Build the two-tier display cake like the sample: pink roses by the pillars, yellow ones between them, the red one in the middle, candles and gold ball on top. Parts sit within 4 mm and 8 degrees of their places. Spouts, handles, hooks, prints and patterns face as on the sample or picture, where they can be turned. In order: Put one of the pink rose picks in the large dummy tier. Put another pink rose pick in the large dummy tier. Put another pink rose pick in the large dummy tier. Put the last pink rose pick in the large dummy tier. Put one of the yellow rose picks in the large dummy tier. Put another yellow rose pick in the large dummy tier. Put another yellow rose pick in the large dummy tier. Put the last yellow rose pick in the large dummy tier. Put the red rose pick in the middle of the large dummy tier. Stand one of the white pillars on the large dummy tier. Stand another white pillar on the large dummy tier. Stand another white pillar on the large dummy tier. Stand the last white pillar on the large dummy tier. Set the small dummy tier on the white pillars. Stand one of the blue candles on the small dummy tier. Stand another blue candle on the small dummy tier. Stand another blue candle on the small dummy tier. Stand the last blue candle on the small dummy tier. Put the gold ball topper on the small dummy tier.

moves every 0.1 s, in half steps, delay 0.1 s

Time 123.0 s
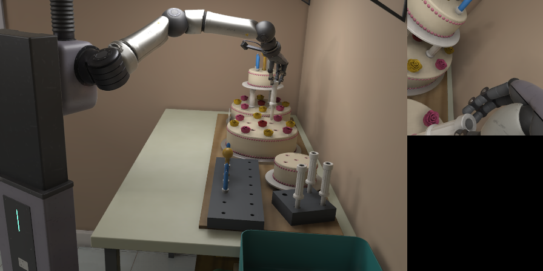C519 R564573618500600500572500570017t512524604i520553605m505553605r492536547e475524596

R496518498
R496516498
R497516499
R497514499
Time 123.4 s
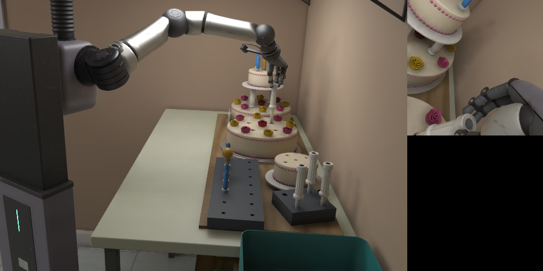C519 R564576618500600500572500570017t512524604i520553605m505553605r492536547e475525597

Rt500516495
hold
hold
R497498499
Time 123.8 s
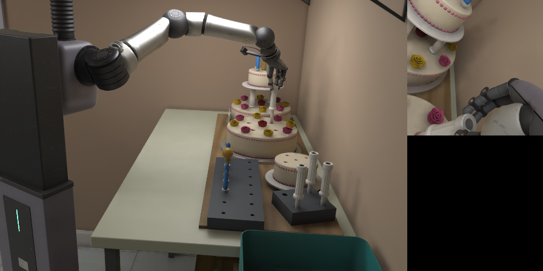C519 R564578618500600500572500570017t512524604i520553605m505553605r492536547e475525597

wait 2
R497504499t502523491i498490496m500487494
R498512501t502528488i498487495m500485493
R497518502m500484493
R497520502t503531486i498485495m499483492
R498520501t504535483i497484494m499481491
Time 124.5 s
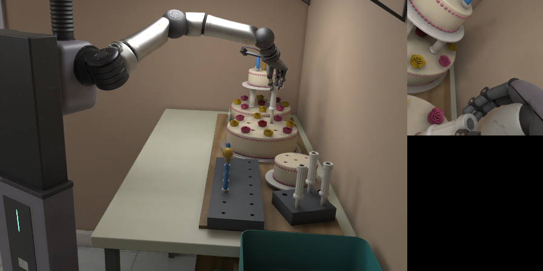C519 R564578618501600500572499570016t512525604i520551604m506553605r492536547e476525597

Rt506538480i496483493m499479489
Rt506537480i496482492m502479488
hold
Ri499482492m499479489
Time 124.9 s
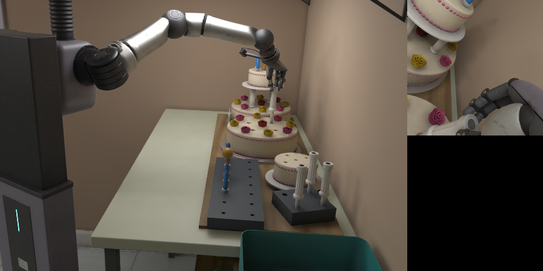C519 R564579618501600500572499570015t511525604i518551605m505553605r492536547e476526597

hold
R500520500
R498532501e505518508
R498548501
